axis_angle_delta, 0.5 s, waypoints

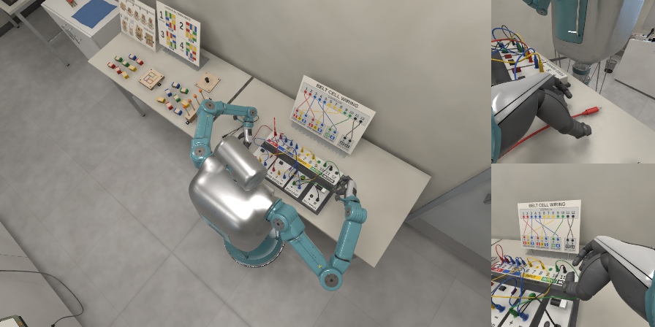R 376 -323 1061, 6 71 -70, 100 -9 0, 9, tips 17 30 106, 18 64 108, 7 44 75. L 317 273 852, -66 26 -71, 37 93 0, 43, tips 15 -4 125, 15 -80 114, 6 -43 74. Base. Camera -136 -397 2387, 23 34 -91, 62 -77 -13

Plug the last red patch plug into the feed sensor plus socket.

right position: 0.0 0.0 0.1; rotation: 0.72 -0.64 0.27 0.1; gripper: 0.9; thumb: 0.0 0.0 0.0; middle: 0.0 0.0 0.0
left position: 0.1 -0.1 -0.9; rotation: 0.33 0.90 0.30 3.3; gripper: 2.2; thumb: 0.1 -1.5 -1.9; index: 0.2 1.4 -0.6; middle: 0.0 0.0 0.0
base: 0.0 0.0 0.0
